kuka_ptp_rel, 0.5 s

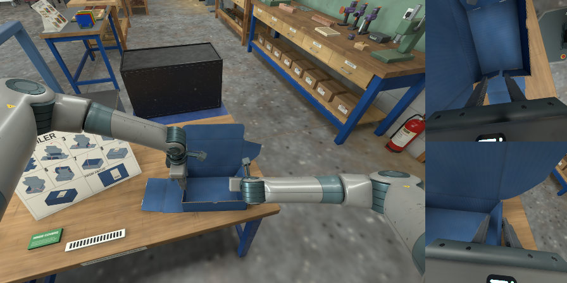R joints 54 33 -97 110 10 -76 94, 610 -124 44, 65 0 -76, 0 -100 -1, 34. L joints 88 25 -121 103 72 -59 -5, 574 115 88, 10 0 -99, -99 1 -10, 49. Torso joints 892. Base. Head 0 46. Camera 136 0 768, 69 0 -72, 0 -100 0

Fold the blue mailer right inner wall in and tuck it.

R: PTP_REL {A1 -2.76, A2 -0.81, A3 -4.28, A4 -0.37, A5 -15.44, A6 -5.11, A7 2.46}
R: GRIP(10.2)
L: PTP_REL {A1 0.01, A2 -0.02, A3 0.03, A4 -0.14, A5 0.15, A6 0.01, A7 -0.17}
L: GRIP(50.1)
